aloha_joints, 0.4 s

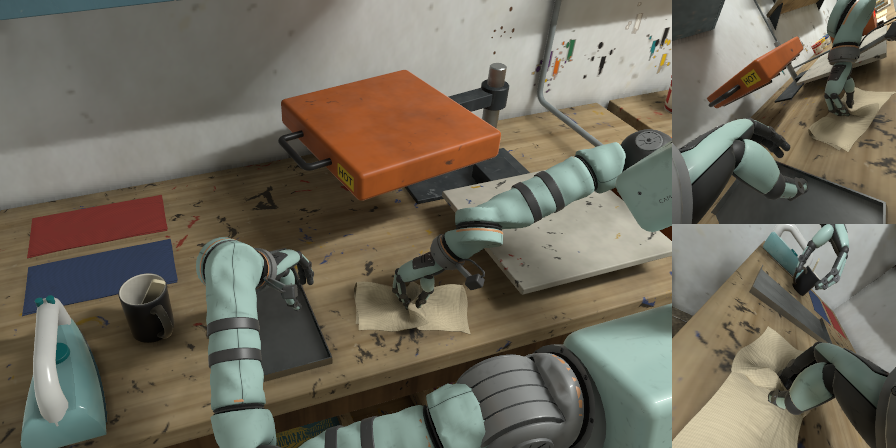R joints 111 20 -97 88 -115 41 -149, 466 174 14, 1 1 -100, 45 89 1, 3, tips 12 28 104, 18 43 105, 4 45 105. L joints 19 65 20 103 128 -96 14, 470 377 102, -1 -31 -95, -81 57 -17, 41, tips 13 -12 105, 18 -66 106, 3 -66 105. Torso joints 184. Camera -271 556 832, 75 -24 -61, -32 -95 -1
[0.339, 1.134, 0.341, 1.801, 2.227, -1.681, 0.240, 0.51, 0.013, -0.012, 0.105, 0.018, -0.066, 0.106, 0.003, -0.066, 0.105, 1.944, 0.347, -1.686, 1.536, -2.013, 0.710, -2.598, 0.04, 0.012, 0.028, 0.104, 0.018, 0.043, 0.105, 0.004, 0.045, 0.105, 0.184]

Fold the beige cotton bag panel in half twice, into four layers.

[0.341, 1.135, 0.340, 1.800, 2.228, -1.682, 0.240, 0.50, 0.013, -0.013, 0.105, 0.018, -0.066, 0.106, 0.003, -0.066, 0.105, 1.943, 0.347, -1.688, 1.535, -2.009, 0.710, -2.601, 0.01, 0.013, 0.029, 0.104, 0.018, 0.041, 0.105, 0.004, 0.043, 0.105, 0.184]
